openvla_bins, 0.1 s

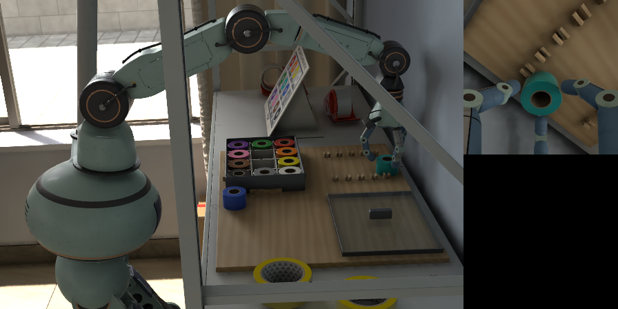R 389 6 1695, 5 92 39, -25 -36 90, 60, tips 0 -38 146, 33 19 146, -33 19 147. Base. Camera 736, -5 -92 -39

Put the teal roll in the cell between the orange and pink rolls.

128 128 128 128 128 128 106 128 129 128 126 127 128 129 127 128 128 128 128
